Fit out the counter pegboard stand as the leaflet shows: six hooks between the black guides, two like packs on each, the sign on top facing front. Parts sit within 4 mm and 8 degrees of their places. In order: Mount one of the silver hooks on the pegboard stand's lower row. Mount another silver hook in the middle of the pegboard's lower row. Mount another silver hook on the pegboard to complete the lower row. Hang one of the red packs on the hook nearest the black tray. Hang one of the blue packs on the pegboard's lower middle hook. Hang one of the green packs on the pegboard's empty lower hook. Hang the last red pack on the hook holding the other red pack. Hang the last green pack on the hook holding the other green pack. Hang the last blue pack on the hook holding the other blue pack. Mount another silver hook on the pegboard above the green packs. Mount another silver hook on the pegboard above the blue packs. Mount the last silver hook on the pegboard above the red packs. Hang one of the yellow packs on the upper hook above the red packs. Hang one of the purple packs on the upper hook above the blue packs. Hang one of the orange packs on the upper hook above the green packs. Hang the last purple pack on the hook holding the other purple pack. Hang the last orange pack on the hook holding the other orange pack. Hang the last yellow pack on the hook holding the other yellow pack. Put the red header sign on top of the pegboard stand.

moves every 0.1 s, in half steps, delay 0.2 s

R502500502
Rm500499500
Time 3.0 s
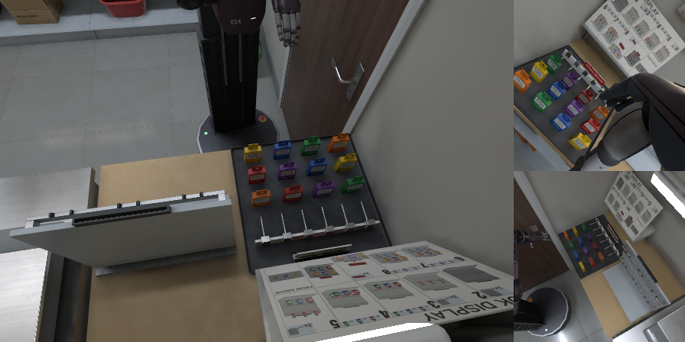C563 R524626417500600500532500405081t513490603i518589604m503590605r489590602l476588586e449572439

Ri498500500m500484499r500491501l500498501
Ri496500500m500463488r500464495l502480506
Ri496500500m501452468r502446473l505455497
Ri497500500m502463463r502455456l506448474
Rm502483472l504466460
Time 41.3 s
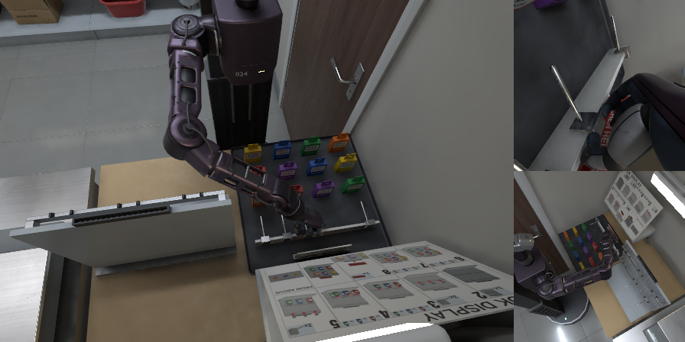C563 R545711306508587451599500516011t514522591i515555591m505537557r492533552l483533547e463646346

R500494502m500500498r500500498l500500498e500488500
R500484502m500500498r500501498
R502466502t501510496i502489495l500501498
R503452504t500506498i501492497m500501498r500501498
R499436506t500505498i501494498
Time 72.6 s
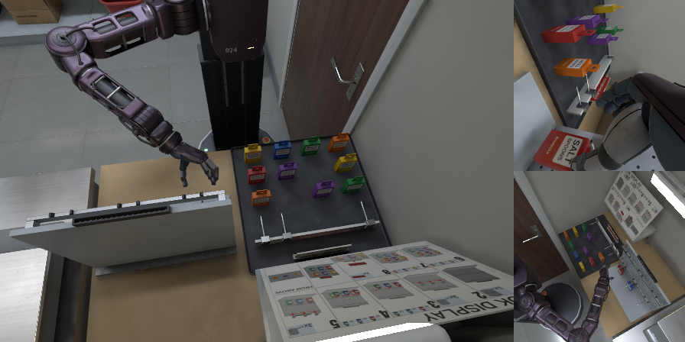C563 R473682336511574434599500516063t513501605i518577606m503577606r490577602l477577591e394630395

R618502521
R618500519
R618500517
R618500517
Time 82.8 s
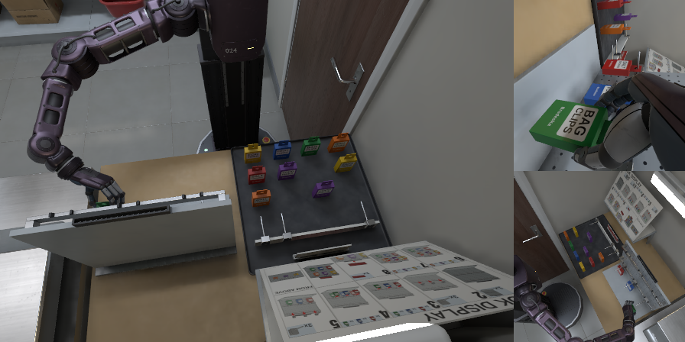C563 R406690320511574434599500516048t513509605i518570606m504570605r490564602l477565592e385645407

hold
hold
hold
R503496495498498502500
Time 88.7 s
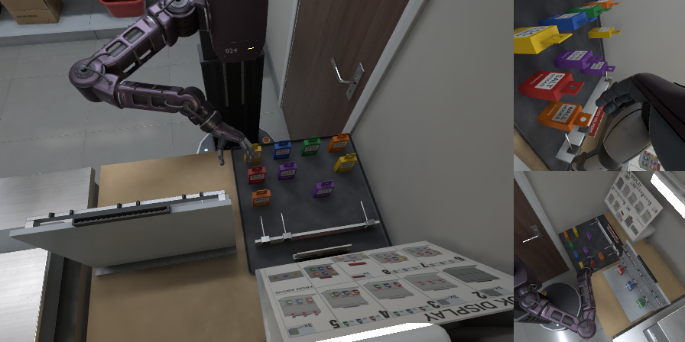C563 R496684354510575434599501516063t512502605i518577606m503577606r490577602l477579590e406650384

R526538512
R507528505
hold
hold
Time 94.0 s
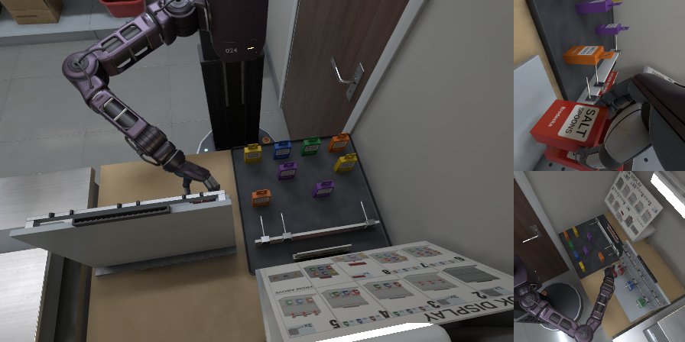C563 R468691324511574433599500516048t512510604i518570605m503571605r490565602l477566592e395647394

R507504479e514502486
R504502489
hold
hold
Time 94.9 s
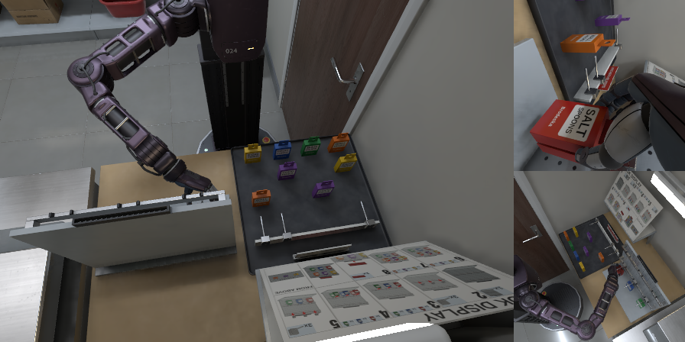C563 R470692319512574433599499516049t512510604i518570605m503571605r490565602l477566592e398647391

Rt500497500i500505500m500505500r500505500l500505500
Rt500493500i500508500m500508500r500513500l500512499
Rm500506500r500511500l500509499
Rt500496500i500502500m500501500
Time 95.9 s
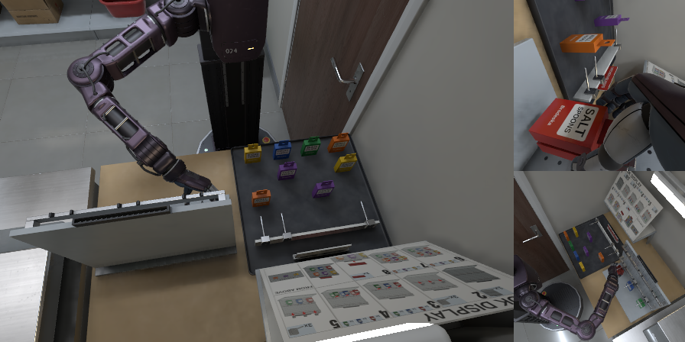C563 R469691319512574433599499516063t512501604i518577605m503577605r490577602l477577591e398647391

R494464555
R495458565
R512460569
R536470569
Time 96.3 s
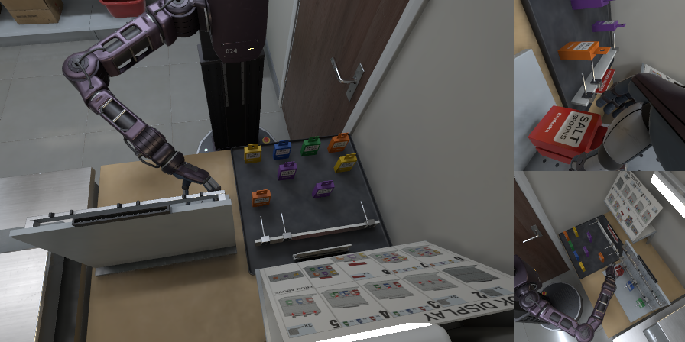C563 R468688325512574433599499516062t513502604i518577605m503577605r490577602l477577591e394645394

R568484565
R592496563
R604502564
R609504565
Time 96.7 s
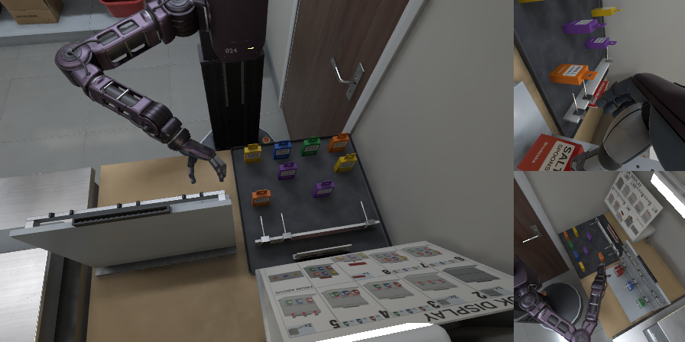C563 R476682340511573433599499516062t513502604i518577605m503577605r490577602l477577591e393643395

R606502563e570520441
R606502563e580520440
R604500564e589524443
R604502564e601528447
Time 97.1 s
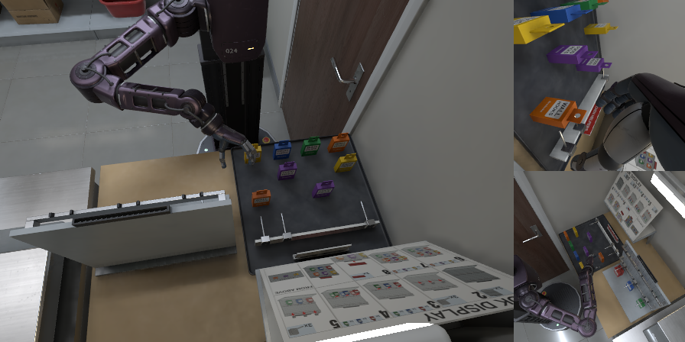C563 R497682352511574433599499516062t513502604i518577605m503577605r490577602l477577591e407648384

R604502564e614528453
R606502563500500502500e623526458
R604502564
R605502566e634506476
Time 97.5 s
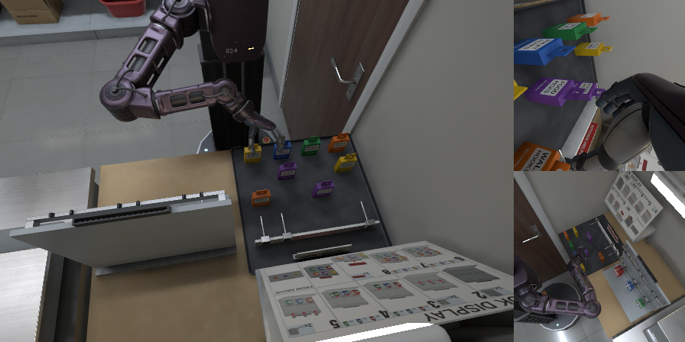C563 R515683362511574433599499516062t513502604i518577605m503577605r490577602l477577591e423652376

R605500566e635474482
R602502564e632446489
R595516559e624456502
R582530551e601496514
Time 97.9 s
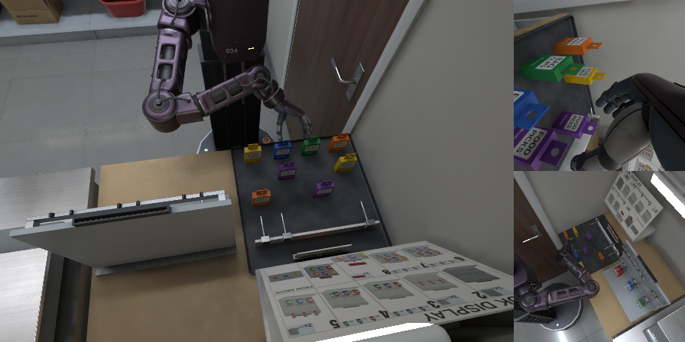C563 R536683375510574434599500516062t513502604i518577605m503577605r490577602l477577591e449653370

R554540535e563522515
R525540517
R507526505
hold
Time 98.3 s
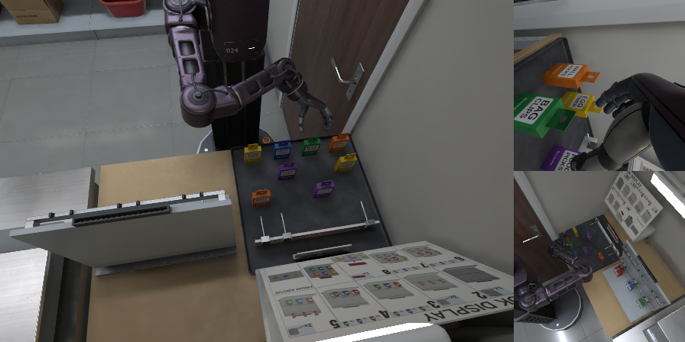C563 R553689384510574434599500516062t513502604i518577605m503577605r490577602l477577591e470651372

R500500502
R500500502
hold
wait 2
R500500500
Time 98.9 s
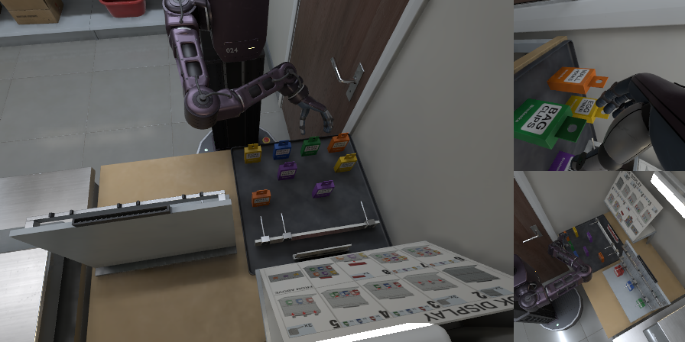C563 R553692385511574434599500516062t513502604i518577605m503577605r490577602l477577591e470652372

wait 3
R500518500
R500536498
R501548496
R501552496502500500500
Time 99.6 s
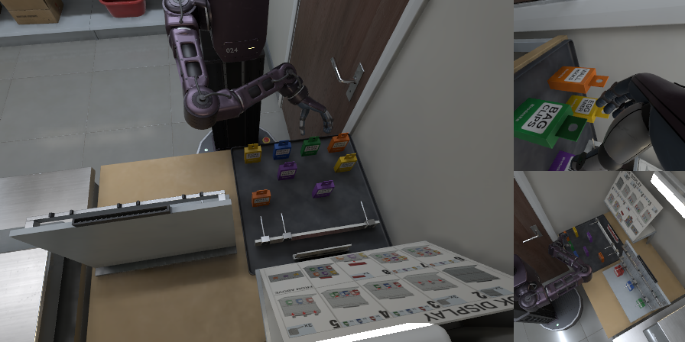C563 R553694384511574434599500516062t513502604i518577605m503577605r490577602l477577591e469654373

R501548496
R501540496
R502522498
hold
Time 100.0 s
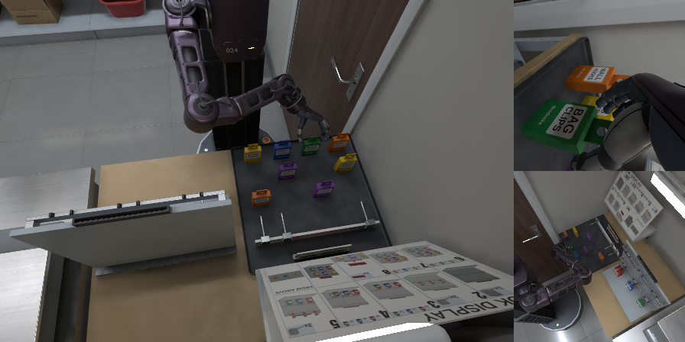C563 R553703383511575434599500516062t513502604i518577605m503577605r490577602l477577591e468660374

hold
R500500502t500505500i500495500m500495500r500495500l500495501
Ri500491500r500490500l500492501
Rt500505500i500496500m500495500r500496500
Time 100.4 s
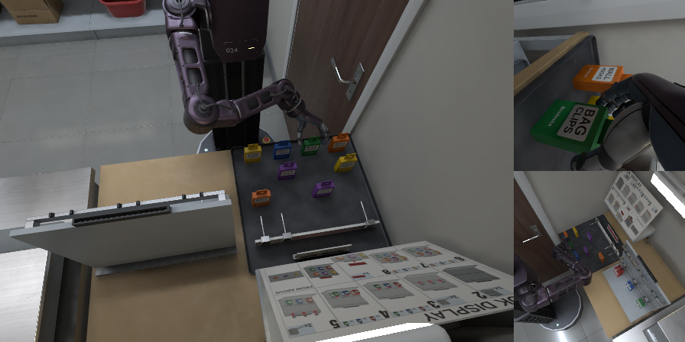C563 R553705383511575434599500516060t513503604i518576605m503576605r490576602l477576591e468661374

Rt500505500i500495500m500495500r500496500
Rt500503500i500499500m500499500r500496500l500498500
Rt500511500i500494500m500498500
Rt501519498i500490499m500496499
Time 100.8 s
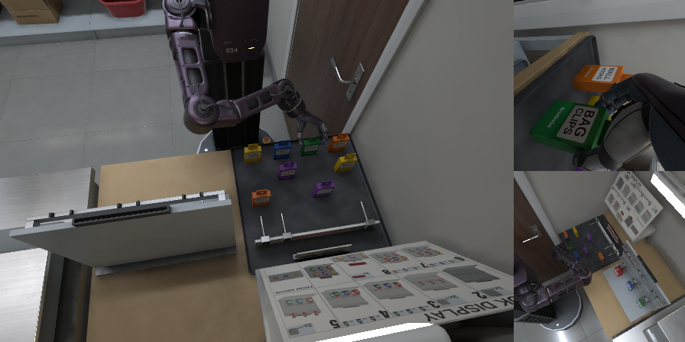C563 R553705383511575434599500516052t513507604i518571605m503571606r490570603l477569592e468661374

Rt501522497i499488499m500495499
Rt501521497i499487499m500492499r500498500l500498500
Rt501521497i499486499l500497500
Rr500498500
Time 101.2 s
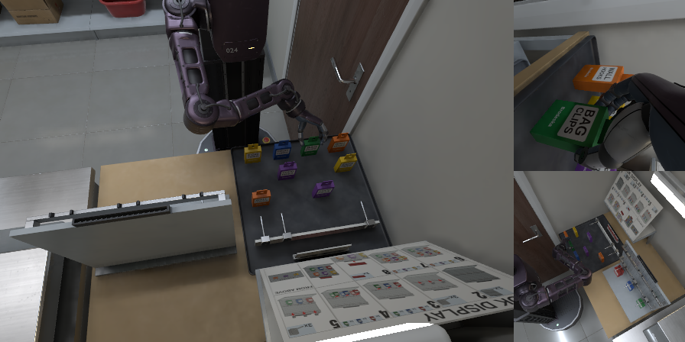C563 R553705383511575434599500516049t513510605i517570605m503571605r490566603l477568592e468661374

Ri500486498
hold
hold
R500478502
R500454502e505466491
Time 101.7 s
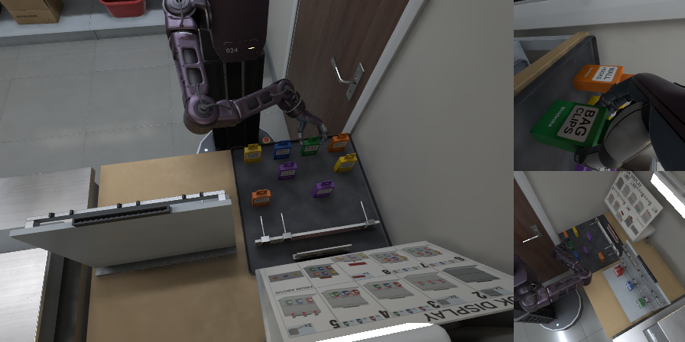C563 R553705383511575434599500516048t513509605i518570605m503570606r490564603l477565592e468661374

R500422502e504442485
R500400502e508428487
R493390497e496408484
R480394491e480396485
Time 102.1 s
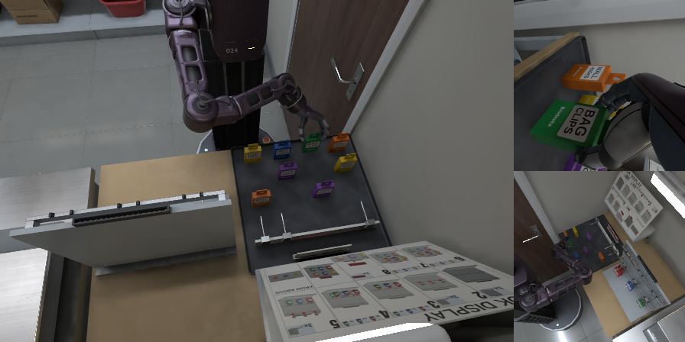C563 R553695383511575434599500516048t513509605i518570605m503570606r490564603l477565592e469652372

R450424475
R422456461
R401482448e378480492
R395494445e371490503
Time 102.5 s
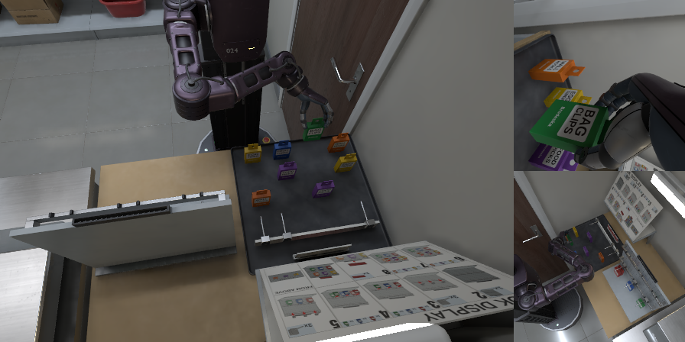C563 R549678380511575434599500516048t513509605i518570605m503570606r490564603l477565592e464638370

R393500445e365506514
R395502445
R393500445
R393500445
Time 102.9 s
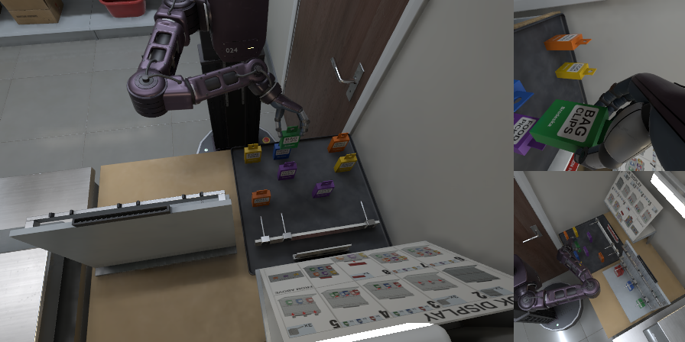C563 R525676368511575434599499516048t513509605i518570605m503570606r490564603l477565592e432637371

R395498445
R395500445
R393504447
R392506451
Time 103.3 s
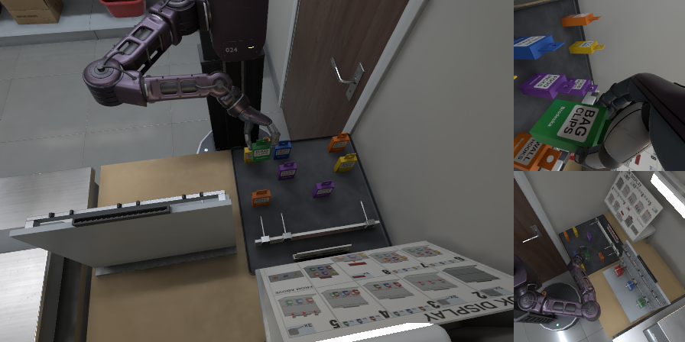C563 R504676357511574434599500516048t513509605i518570605m503570606r490564603l477565592e408635382

R390510455
R389512458
R387516460
R387518462498500500500
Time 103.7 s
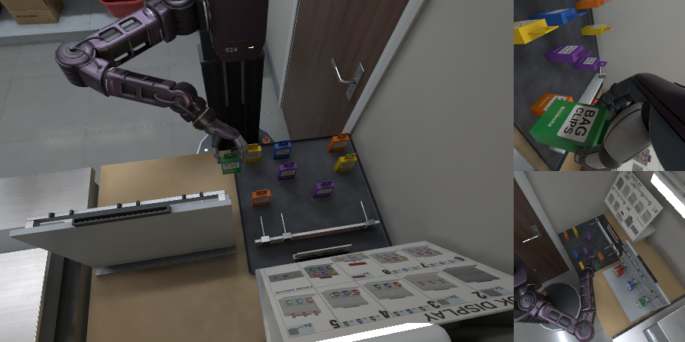C563 R485677348511574434599499516048t513509605i518570605m503570606r490564603l477565592e395634393

R390520464
R390520464
R388520464
R388518464
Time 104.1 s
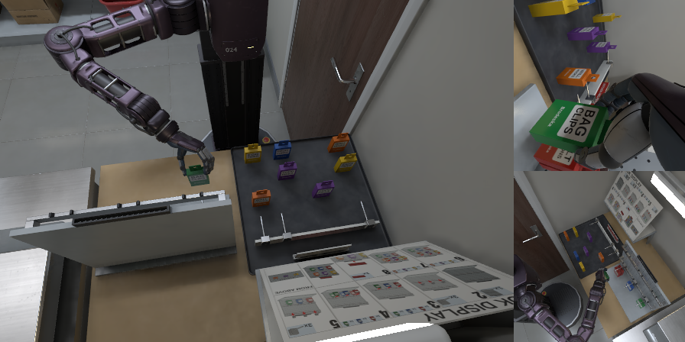C563 R459681340511574434599499516048t513509605i518570605m503570606r490564603l477565592e384637409

R388518464
R388518464
R388520464
R390520464
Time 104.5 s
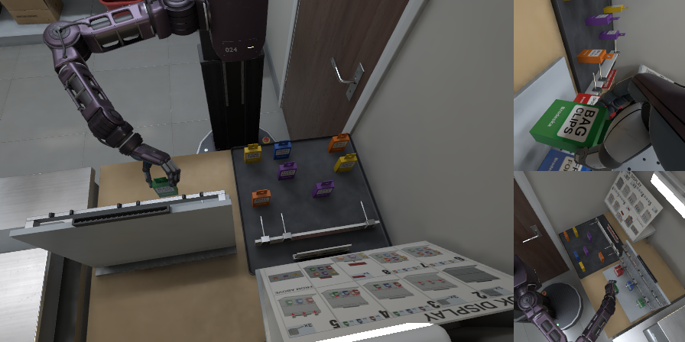C563 R439685333511574434599499516048t513509605i518570605m503570606r490564603l477565592e381638414

R394518465498502502500
R402516464
R428512466
R457506468e519504463
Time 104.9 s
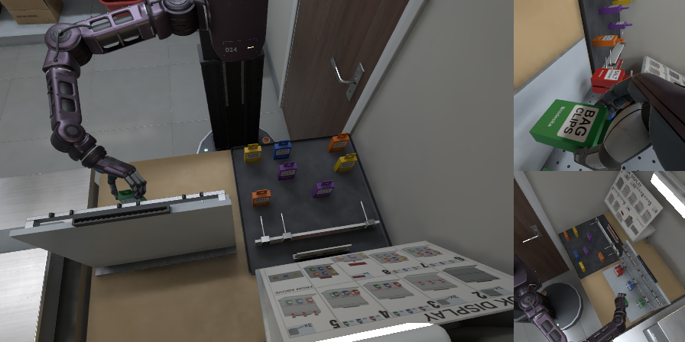C563 R414689325511574433599499516048t513509605i518570605m503570606r490564603l477565592e382641412

R483502480e512498474
hold
hold
hold
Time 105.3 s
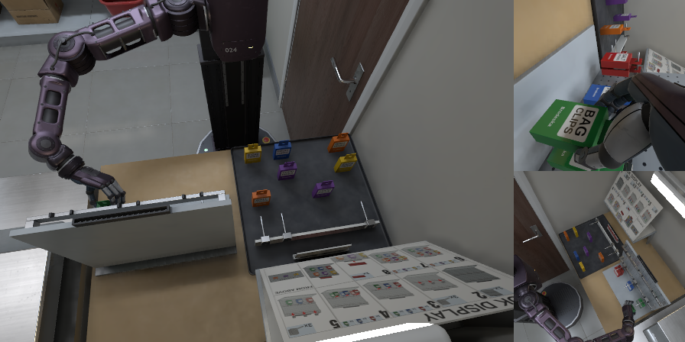C563 R406691320511574433599500516048t513509605i518570605m503570606r490564603l477565592e385641407

hold
hold
hold
hold
R502498502
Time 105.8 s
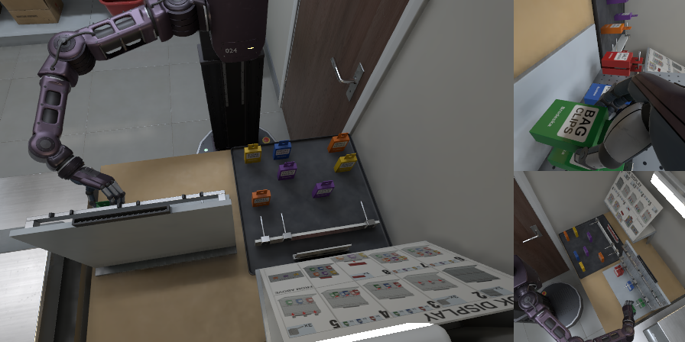C563 R406690320510574433599500516048t513509605i518570605m503570606r490564603l477565592e385641407

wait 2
R504498489
R509498478
R512498468
R509498462e528518459
R509502462e531524461
R508506469e529522465
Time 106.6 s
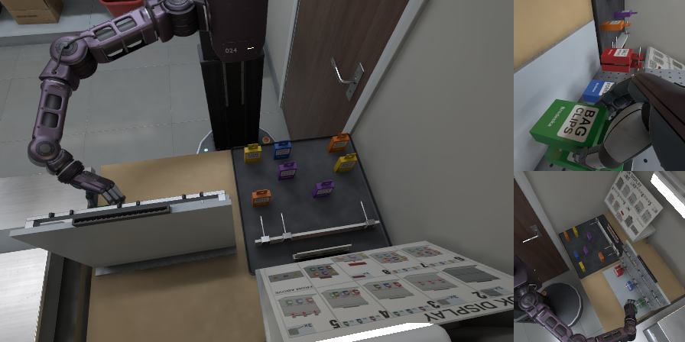C563 R407690315511574433599500516048t513509605i518570605m503570606r490564603l477565592e389642401

R505504481
hold
hold
R503496504
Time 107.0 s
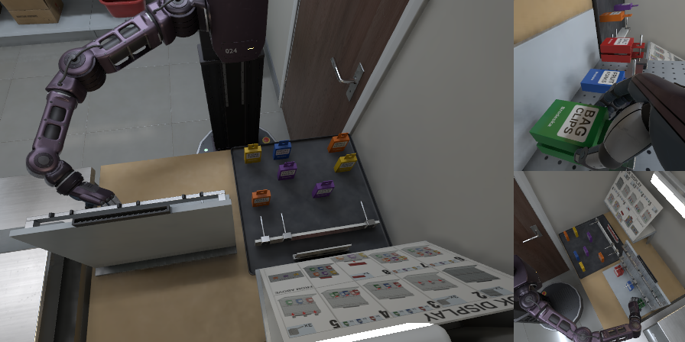C563 R408691310511574434599500516048t513509605i518570605m503570606r490564603l477565592e393645397

hold
hold
Rt501511499i500493500m500496499
Rt500499500i500499500m500499500
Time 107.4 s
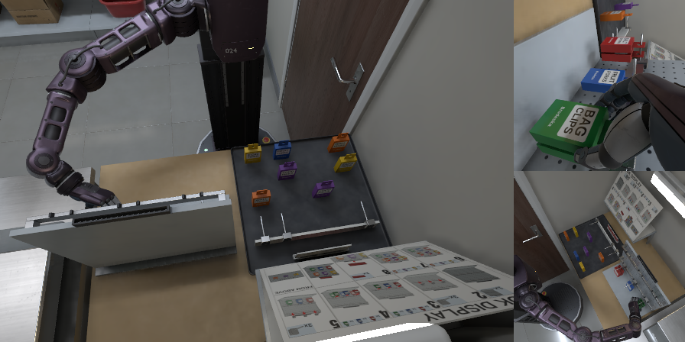C563 R408691310510574433599500515048t513509605i518570605m503570606r490564603l477565592e393645397

Rt500498500i500502500m500502500r500502500l500502500
Rt500496500i500504500m500504500r500505500l500505500
Rt500494500i500507500m500508500r500513500l500511500
Ri500506500m500506500
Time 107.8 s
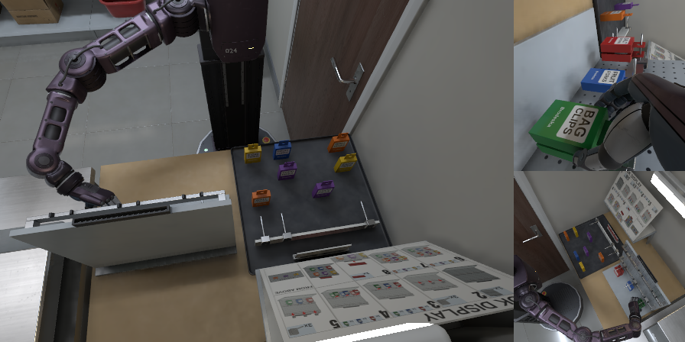C563 R408691310510574433599500515053t513506605i518571605m503571606r490565603l477566592e393645397

Rt500497500i500503500m500502500
Rl500503499
hold
hold
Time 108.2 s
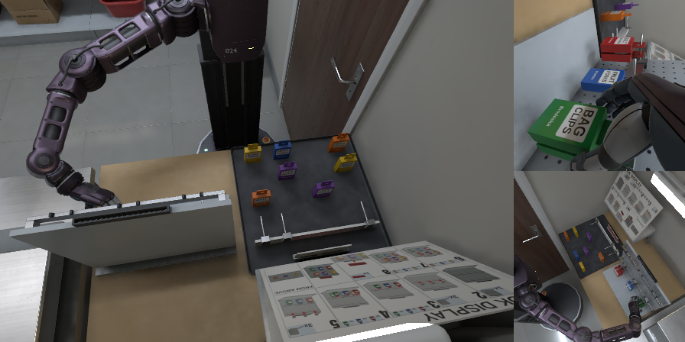C563 R408691310510574433599500515064t513501605i518577605m503577606r490577603l477576591e393645397

R499488518
R495476537
R492462556
R495458565
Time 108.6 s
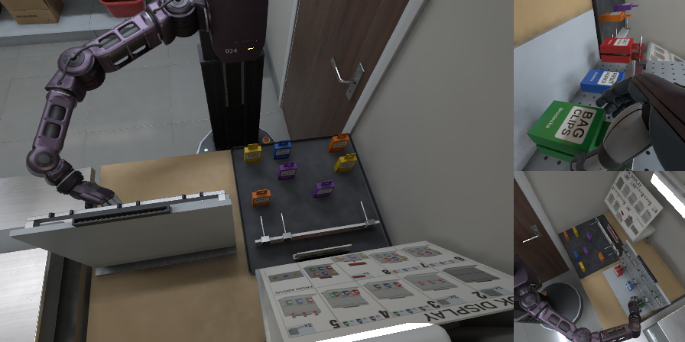C563 R407689312510574433599500515063t513501605i518577605m503577606r490577603l477579590e390644400

R512460567
R536470564
R569484557
R595494553
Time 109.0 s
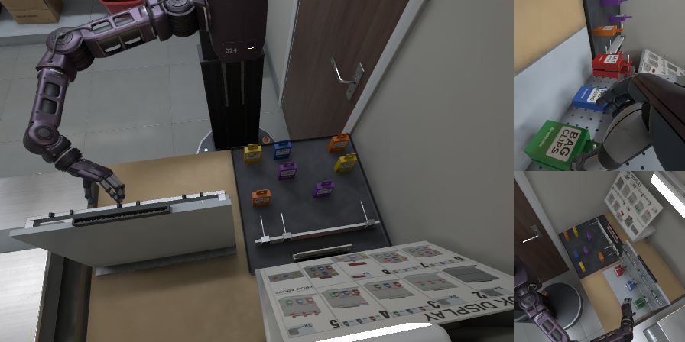C563 R409682325510574433599501515063t513501605i518577605m503577606r490577603l477579590e381640414

R611500553
R613502554
R613502552
R613502552
